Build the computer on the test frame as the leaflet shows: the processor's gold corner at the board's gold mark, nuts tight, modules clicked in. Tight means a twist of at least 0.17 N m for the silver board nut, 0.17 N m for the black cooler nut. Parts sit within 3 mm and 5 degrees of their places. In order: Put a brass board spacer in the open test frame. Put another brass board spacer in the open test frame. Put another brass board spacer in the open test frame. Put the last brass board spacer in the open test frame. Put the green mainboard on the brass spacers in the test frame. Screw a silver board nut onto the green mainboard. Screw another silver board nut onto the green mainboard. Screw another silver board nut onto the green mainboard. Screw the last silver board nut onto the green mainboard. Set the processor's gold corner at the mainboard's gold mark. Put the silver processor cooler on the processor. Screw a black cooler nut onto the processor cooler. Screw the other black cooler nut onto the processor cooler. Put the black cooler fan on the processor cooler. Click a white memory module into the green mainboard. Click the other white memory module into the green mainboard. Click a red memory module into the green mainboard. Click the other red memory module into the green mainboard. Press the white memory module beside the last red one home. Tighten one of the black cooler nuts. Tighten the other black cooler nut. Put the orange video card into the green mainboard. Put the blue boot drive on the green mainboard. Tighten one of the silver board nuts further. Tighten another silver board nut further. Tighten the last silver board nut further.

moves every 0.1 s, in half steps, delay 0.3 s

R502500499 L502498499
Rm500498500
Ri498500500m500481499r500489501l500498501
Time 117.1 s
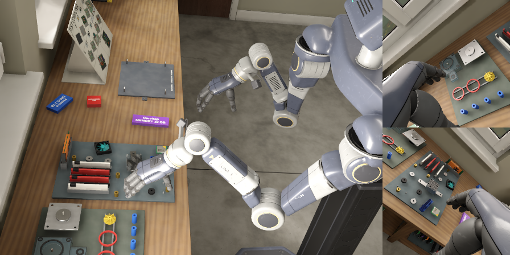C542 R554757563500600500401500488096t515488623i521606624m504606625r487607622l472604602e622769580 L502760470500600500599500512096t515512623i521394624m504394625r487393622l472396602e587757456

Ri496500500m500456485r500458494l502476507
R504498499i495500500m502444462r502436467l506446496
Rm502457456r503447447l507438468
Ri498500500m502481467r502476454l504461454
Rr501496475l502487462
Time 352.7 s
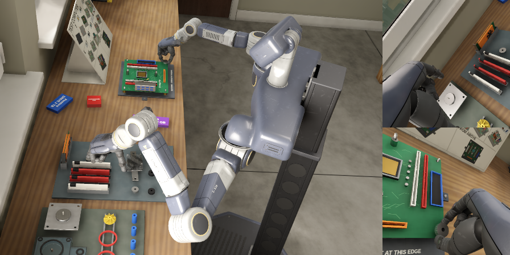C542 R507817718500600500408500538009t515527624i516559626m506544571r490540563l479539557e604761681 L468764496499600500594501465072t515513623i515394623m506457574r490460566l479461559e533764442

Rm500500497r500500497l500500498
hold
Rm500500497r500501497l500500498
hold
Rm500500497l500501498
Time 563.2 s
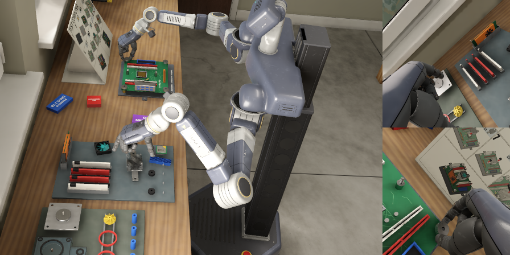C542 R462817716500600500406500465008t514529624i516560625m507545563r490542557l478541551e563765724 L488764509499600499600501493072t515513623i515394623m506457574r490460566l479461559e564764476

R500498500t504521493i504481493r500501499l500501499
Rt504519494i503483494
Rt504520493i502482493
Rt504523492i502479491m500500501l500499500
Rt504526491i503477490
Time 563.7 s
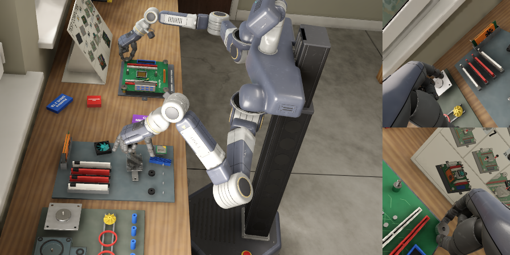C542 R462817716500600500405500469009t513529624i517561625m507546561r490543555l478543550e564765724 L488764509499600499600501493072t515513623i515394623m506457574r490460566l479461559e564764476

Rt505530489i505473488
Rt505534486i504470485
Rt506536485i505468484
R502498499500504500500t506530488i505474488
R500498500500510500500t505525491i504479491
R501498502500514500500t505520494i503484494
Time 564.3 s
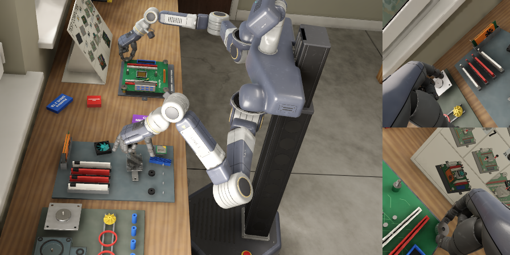C542 R462817716500600500405500469009t514529624i516560625m507546562r490543555l477542550e564765724 L487764509499600499600501493072t515513623i515394623m506457574r490460566l479461559e564764476

R502498499500516500500t505523493i503482493l501500500
R502498499500516500500t505521493i501483493
R502498499500516500500t506521494i502484494
R501498502500512500500t507523493i502482493
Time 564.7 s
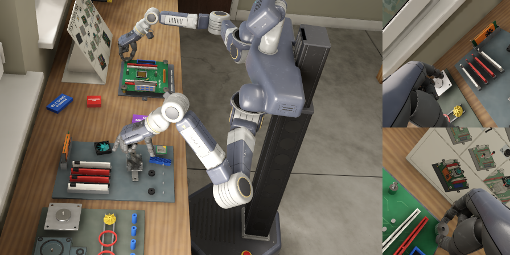C542 R462817716500600500402500478009t513528624i517560625m507546562r490543555l478542550e565764725 L487764509499600499600501493072t515513623i515394623m506457574r490460566l479461559e564764476

R501498502500506500500t508527491i504478491
R502498499t509531488i505475488
R502498499t510534485i506471486
Rt511538483i507468483
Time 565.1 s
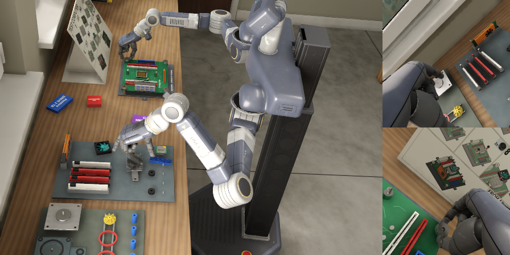C542 R462817716500600500401500486009t512529624i516560625m507546562r490543555l478542550e565763725 L488764509499600499600501493072t515513623i515394623m506457574r490460566l479461559e564764476

Rt511541480i508465481
Ri508465480
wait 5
R502498499500508500500e498488501
R502498499500514500500
R500498500500516500500t513541480i508465481
R502498499500516500500
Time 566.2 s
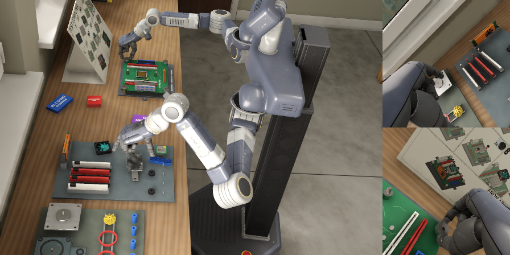C542 R462817716500600500401500487008t512529624i516560625m507546562r490543555l478542550e565762725 L487764509499600499600501493072t515513623i515394623m506457574r490460566l479461559e564764476

R503498501501516502500
R501498502501516502500
R501498502500510500500
hold
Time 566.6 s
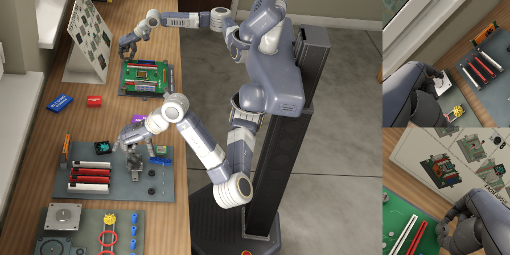C542 R462817716500600500400500499008t511529624i516560625m507546562r490543555l478542550e566760726 L487764509499600499600501493072t515513623i515394623m506457574r490460566l479461559e564764476

R501498502500502500500t516541479i508466481
hold
hold
hold
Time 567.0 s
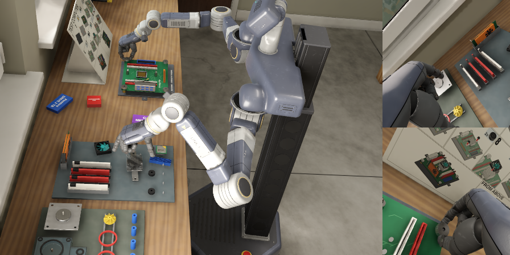C542 R462817716500600500400500504008t510529624i516559625m507546562r490543555l478542550e566759726 L487764509499600499600501493072t515513623i515394623m506457574r490460566l479461559e564764476

hold
hold
Rt517541479i508467482
hold
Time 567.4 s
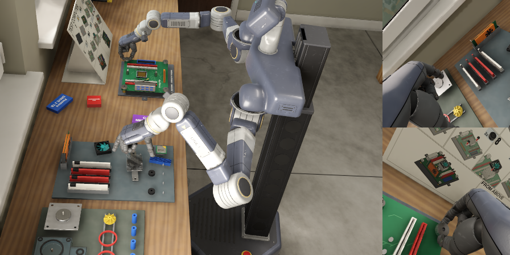C542 R462817716500600500400500504008t511529624i516559625m507546562r490543555l478542550e566759726 L487764509499600499600501493072t515513623i515394623m506457574r490460566l479461559e564764476

R502498499
R502498499
hold
hold
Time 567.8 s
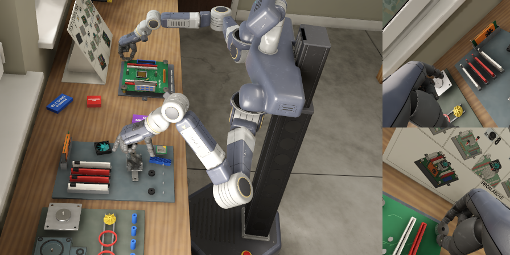C542 R462817716500600500400500504008t513529624i516559625m507546562r490543555l478542550e566759726 L487764509499600499600501493072t515513623i515394623m506457574r490460566l479461559e564764476

hold
hold
hold
hold
hold
Rt516541478
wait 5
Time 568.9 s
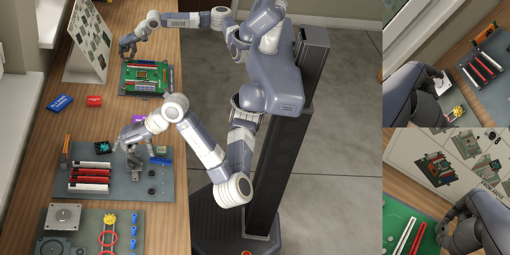C542 R462817716500600500400500504008t514529624i516560625m507546562r490543555l478542550e566759726 L487764509499600499600501493072t515513623i515394623m506457574r490460566l479461559e564764476

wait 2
R502498499500510500500
R502498499500516500500
R501498497500516500500e493482500
R501498497500518500500
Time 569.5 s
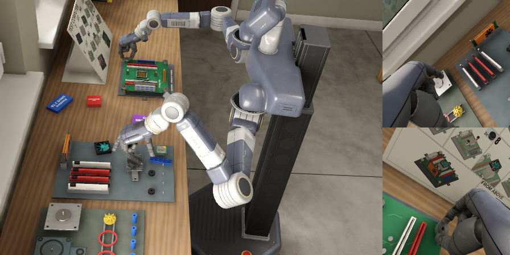C542 R462817716500600500400500505008t515529624i516560625m507546562r490543555l478542550e566759726 L487764509499600499600501493072t515513623i515394623m506457574r490460566l479461559e564764476

R502498499500518500500
R502498499500516500500
R502498499500512500500
hold
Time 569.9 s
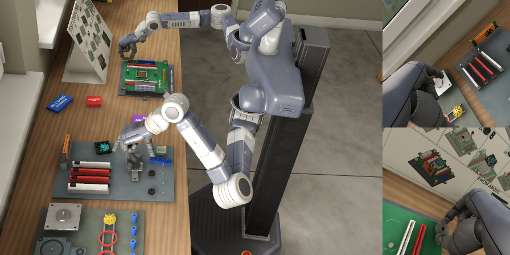C542 R462817716500600500401500517008t515529624i516560625m507546562r490543555l478542550e565756726 L487764509499600499600501493072t515513623i515394623m506457574r490460566l479461559e564764476

hold
hold
hold
hold
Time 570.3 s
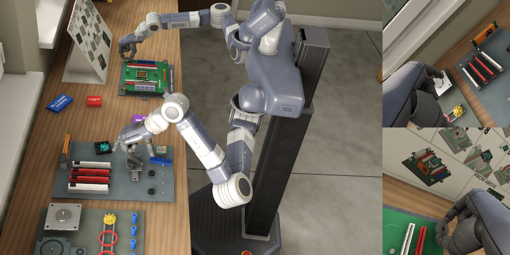C542 R462817716500600500403500523009t515529624i516560625m507546562r490543555l478542550e565756726 L487764509499600499600501493072t515513623i515394623m506457574r490460566l479461559e564764476

hold
Rt512534485i506472487
Rt505514496i502489496
Rt500499500i500501500
R500498500t500498500i500502500
Rt501497500i500503500
Rt501497500i499504500
Rt501496500i499506500m500500502r500500503l500499501
Rm500498507r500499504l501498505
Rt500499500m499499507r500498507l500498504
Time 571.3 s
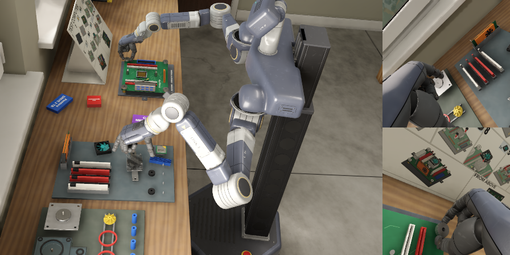C542 R462817716500600500403500523015t515525624i516564625m507546562r490543555l478542550e565756726 L487764509499600499600501493072t515513623i515394623m506457574r490460566l479461559e564764476

Rt500501500m499499504r500499504l501499506
Ri500501500m500498504
Rm500499504r500500502l501500504
Rt500501500m500500505l500500502
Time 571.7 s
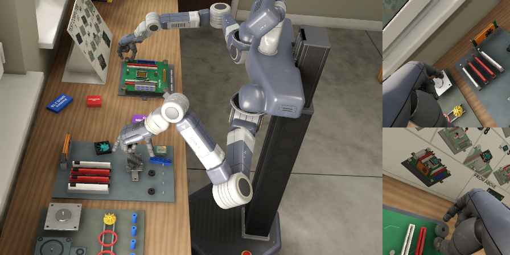C542 R462817716500600500403500523019t515523624i515569625m506544569r490541561l478540555e564755726 L487764509499600499600501493072t515513623i515394623m506457574r490460566l479461559e564764476

Rm500500502r500500502
Rm500501502r500500502l500500501
hold
hold
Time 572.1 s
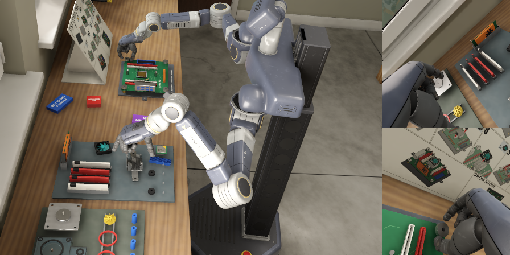C542 R462817716500600500403500523017t515524624i515570625m506543573r490541564l478539559e564755726 L487764509499600499600501493072t515513623i515394623m506457574r490460566l479461559e564764476

Rr500499501
hold
Rr500499501
hold
R502490499
R502474499
R503470501
hold
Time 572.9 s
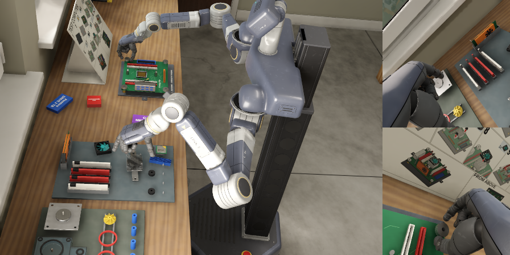C542 R462816716500600500403500523017t515524624i515570625m506544574r490540566l478539559e565755726 L487764509499600499600501493072t515513623i515394623m506457574r490460566l479461559e564764476

R502496499
hold
hold
hold
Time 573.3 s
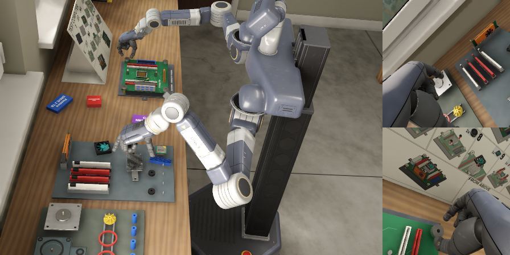C542 R462812716500600500403500523017t515524624i515570625m506544574r490540566l478539559e565754726 L488764509499600499600501493072t515513623i515394623m506457574r490460566l479461559e564764476

Rt500499500i500501500
Rt500493502i500509502
Rt499480502i499522502
Rt500470500i500530499
Rt500471497i501526496
hold
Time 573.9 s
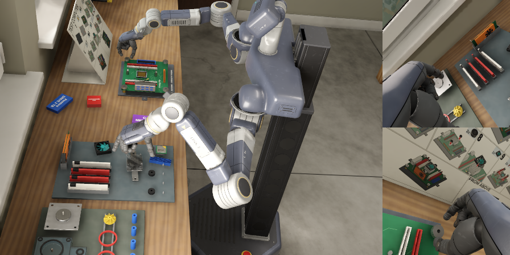C542 R462812716500600500403500523030t515517626i515579627m506544574r490540566l478539559e565754726 L487764509499600499600501493072t515513623i515394623m506457574r490460566l479461559e564764476

hold
hold
hold
hold
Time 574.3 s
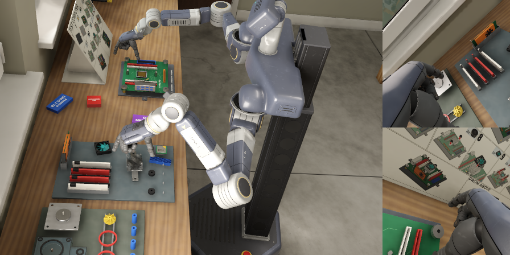C542 R462812716500600500403500523070t515489623i515605624m506544574r490540566l478539559e565754726 L487764509499600499600501493072t515513623i515394623m506457574r490460566l479461559e564764476

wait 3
R506468494500498500500t500507501i499486502
R511442483500496500500t500511501i499481496e506464501
R524446453500494500500t500514501i500483495
R535464423500494500500t500512497i501486485
R543482409500494500500t500511491i501490486
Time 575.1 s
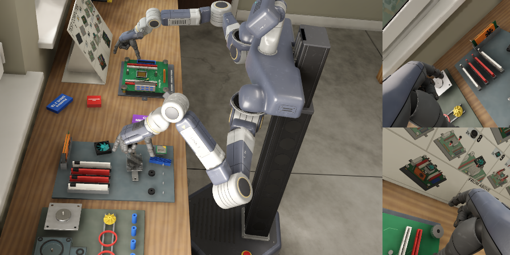C542 R462808715500600500403500522064t515492624i515598625m506544574r490540566l478539559e566750726 L487764509499600499600500493072t515513623i515394623m506457574r490460566l479461559e564764476

R543494406500492500500t501513483i500496492e504480499
R545498405500492500500i500498496
R545500405499492498500t500504492
R544500403499492498500t499501500i500498499e482490495
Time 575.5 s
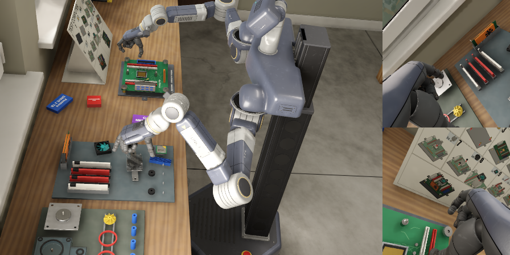C542 R470801698499600500402499518037t515508619i516578609m506544574r490540566l478539559e568745726 L488764509499600499600501493072t515513623i515394623m506457574r490460566l479461559e564764476

R544498403500492500500t500509499i501491497m500500498r500500498l501500498e472490490
R544500403500492500500t500503499i501497499m499500500r500501500l501500500e466490489
R545500405499494498500t501508497i501493498m500500498r500501498l500500498e454492482
R545500405499494498500t500497499i499505502m500500501r500500501l500500501e447496478
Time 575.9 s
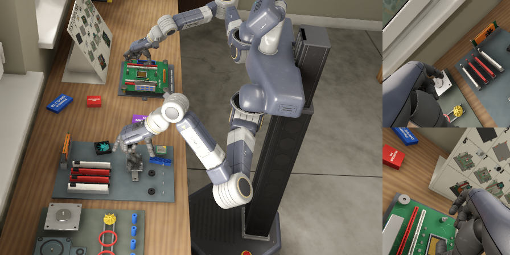C542 R480801676500600500401500512030t516515609i516577608m506544574r490540566l478539559e565742725 L487764509499600499600501493072t515513623i515394623m506457574r490460566l479461559e564764476

R542498405500492500500i499505501e441494472
R543498406500492500500e433494465
R545500405500492500500e427496460
R545500405499492498500e422500449
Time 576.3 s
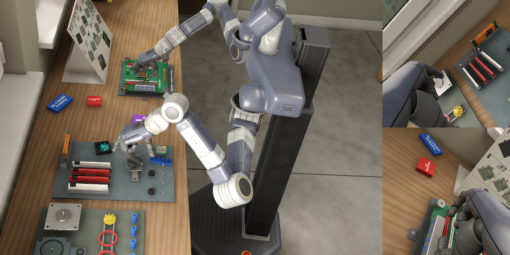C542 R489801655500600500400500506023t516520607i517573607m506544573r490540565l479539559e554741720 L487764509499600499600501493072t515513623i515394623m506457574r490460566l479461559e564764476

R545500405499492498500e419498434
R545500405500492500500e419496422
R544502408500492500500e423498414
R537510422500494500500e437504420
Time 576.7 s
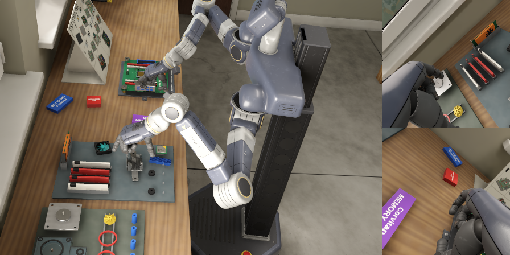C542 R499801633500600500400500500028t516517607i516577607m506544574r490540566l479539559e536740708 L487764509499600499600501493072t515513623i515394623m506457574r490460566l479461559e564764476

R527520443500496500500
R516514470
R507504493
hold
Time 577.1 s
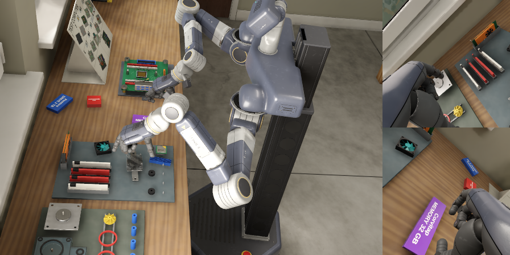C542 R507803614499600501400500495028t516517607i516577607m506544574r490540566l479539559e522741691 L487764509499600500600501493072t515513623i515394623m506457574r490460566l479461559e564764476

hold
hold
hold
hold
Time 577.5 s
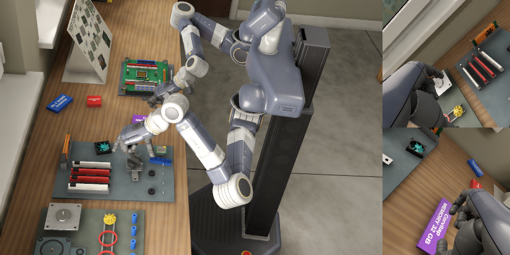C542 R508804612500600501400500495028t516517607i516577607m506544574r490540566l479539559e521741689 L487764509499600499600501493072t515513623i515394623m506457574r490460566l479461559e564764476

hold
B499506500
B498518500
R502498496500498500500 B497532499
B495543499
B494551499
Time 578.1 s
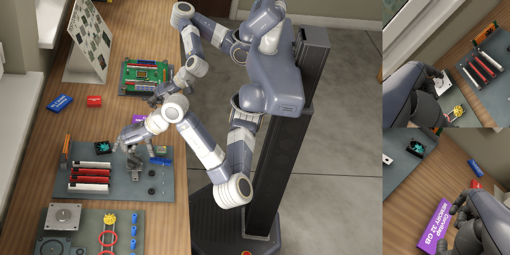C542 R508804611500600500400500495028t516517607i516577607m506544574r490540566l479539559e521741686 L488764508499600499600500493072t515513623i515394623m506457574r490460566l479461559e564764473

B494554499
B495551499
R501500504 B495544499
B496534500
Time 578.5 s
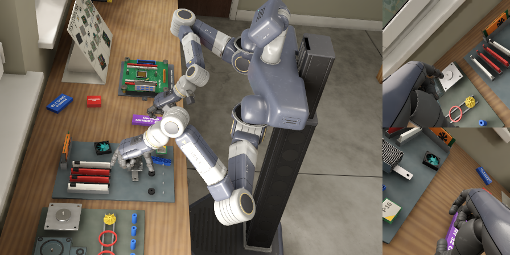C542 R509804590500600500400500494028t516517607i516577607m506544574r490540566l479539559e523741665 L488764487499600500600501493072t515513623i515394623m506457574r490460566l479461559e565764451

B498521500
B499508500
hold
hold
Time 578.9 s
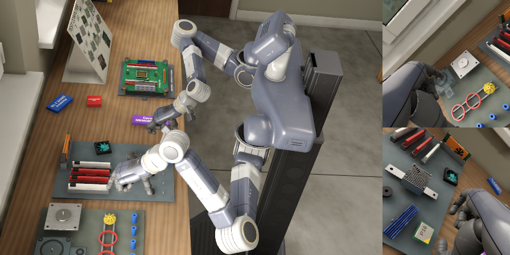C542 R509804571500600501400500494028t516517607i516577607m506544574r490540566l479539559e523741650 L488765469499600500600501492072t515513623i515394623m506457574r490460566l479461559e565763435

hold
hold
hold
hold
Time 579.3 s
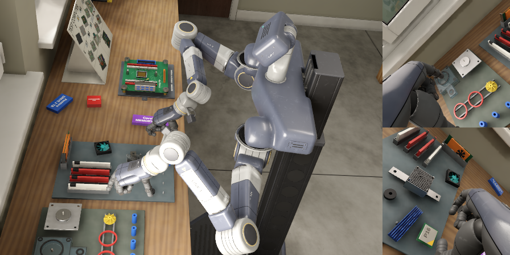C542 R510804572500600500400500494028t516517607i516577607m506544574r490540566l479539559e523741650 L488764470499600499600501492072t515513623i515394623m506457574r490460566l479461559e565763435

hold
hold
hold
hold
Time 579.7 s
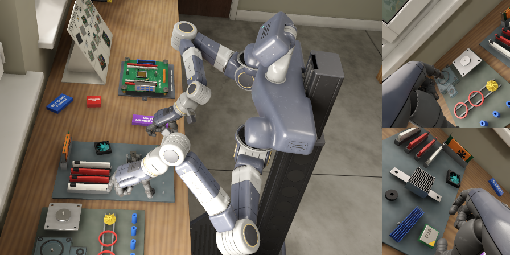C542 R509804571500600500400500494028t516517607i516577607m506544574r490540566l479539559e523741649 L488764468499600500600501492072t515513623i515394623m506457574r490460566l479461559e565764435

hold
hold
hold
hold
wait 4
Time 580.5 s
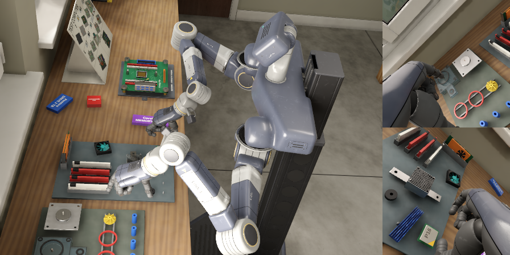C542 R509804571500600500400500494028t516517607i516577607m506544574r490540566l479539559e523741649 L488764469499600500600501492072t515513623i515394623m506457574r490460566l479461559e565764435

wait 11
R503502501
R502520503
R502538506
R502544506
R502538503
R501522502e498508497
hold
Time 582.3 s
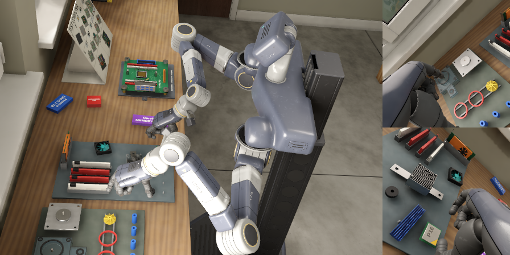C542 R509810572500600500400500494028t516517607i516577607m506544574r490540566l479539559e523746649 L488764469499600500600501492072t515513623i515394623m506457574r490460566l479461559e565764435

hold
hold
hold
hold
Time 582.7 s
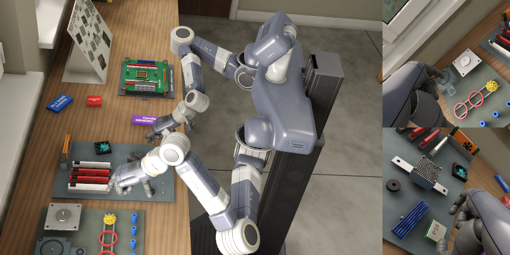C542 R509814572500600500400500494028t516517607i516577607m506544574r490540566l479539559e522747649 L488764469499600500600501492072t515513623i515394623m506457574r490460566l479461559e565764435

R502500503500502500500
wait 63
R503484505
R504474507
R503494505498502501500
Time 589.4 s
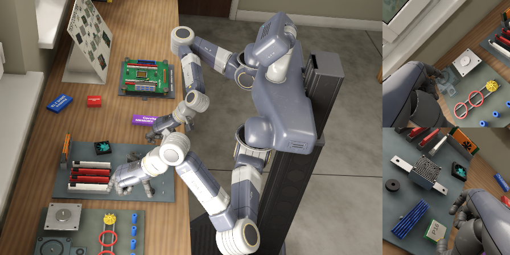C542 R509814572500600500400500495028t516517607i516577607m506544574r490540566l479539559e522747649 L488764469499600500600501492072t515513623i515394623m506457574r490460566l479461559e565764435

R502518503
R503518501
hold
hold
